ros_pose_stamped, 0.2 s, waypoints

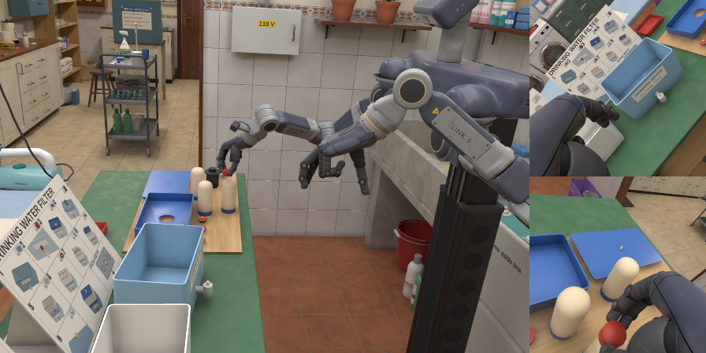R 571 -313 166, 17 13 -98, 60 -80 0, 21, tips 15 30 124, 23 66 125, 6 66 125, -10 43 56, -22 42 51. L 394 328 387, 0 0 -100, -94 34 0, 96, tips 15 12 123, 24 -105 124, 6 -106 125, -10 -40 66, -22 -39 60. Base. Camera 657 1169 740, -13 -92 -37, -99 12 6
right_pose: {position: {x: 0.5712, y: -0.3132, z: 0.1659}, orientation: {x: -0.944, y: -0.314, z: -0.101, w: 0.033}}
right_gripper: {position: 0.0212}
right_thumb: {thumb_x: 0.0154, thumb_y: 0.0300, thumb_z: 0.1242}
right_index: {index_x: 0.0232, index_y: 0.0664, index_z: 0.1252}
right_middle: {middle_x: 0.0065, middle_y: 0.0659, middle_z: 0.1247}
right_ring: {ring_x: -0.0100, ring_y: 0.0432, ring_z: 0.0558}
right_little: {little_x: -0.0219, little_y: 0.0420, little_z: 0.0508}
left_pose: {position: {x: 0.3940, y: 0.3276, z: 0.3866}, orientation: {x: 0.572, y: -0.820, z: 0.001, w: 0.001}}
left_gripper: {position: 0.0960}
left_thumb: {thumb_x: 0.0151, thumb_y: 0.0123, thumb_z: 0.1230}
left_index: {index_x: 0.0240, index_y: -0.1054, index_z: 0.1244}
left_middle: {middle_x: 0.0059, middle_y: -0.1062, middle_z: 0.1253}
left_ring: {ring_x: -0.0098, ring_y: -0.0405, ring_z: 0.0663}
left_little: {little_x: -0.0216, little_y: -0.0388, little_z: 0.0595}
base: {forward: 0.0000, left: 0.0000, turn_left: 0.000}

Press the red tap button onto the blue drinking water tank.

right_pose: {position: {x: 0.5688, y: -0.2612, z: 0.1484}, orientation: {x: -0.946, y: -0.306, z: -0.101, w: 0.032}}
right_gripper: {position: 0.0060}
right_thumb: {thumb_x: 0.0165, thumb_y: 0.0411, thumb_z: 0.1211}
right_index: {index_x: 0.0225, index_y: 0.0617, index_z: 0.1241}
right_middle: {middle_x: 0.0063, middle_y: 0.0604, middle_z: 0.1237}
right_ring: {ring_x: -0.0102, ring_y: 0.0434, ring_z: 0.0557}
right_little: {little_x: -0.0215, little_y: 0.0420, little_z: 0.0508}
left_pose: {position: {x: 0.3939, y: 0.3279, z: 0.3867}, orientation: {x: 0.572, y: -0.820, z: 0.001, w: 0.001}}
left_thumb: {thumb_x: 0.0151, thumb_y: 0.0120, thumb_z: 0.1231}
left_index: {index_x: 0.0241, index_y: -0.1054, index_z: 0.1243}
left_middle: {middle_x: 0.0060, middle_y: -0.1062, middle_z: 0.1253}
left_ring: {ring_x: -0.0098, ring_y: -0.0406, ring_z: 0.0661}
left_little: {little_x: -0.0215, little_y: -0.0388, little_z: 0.0594}
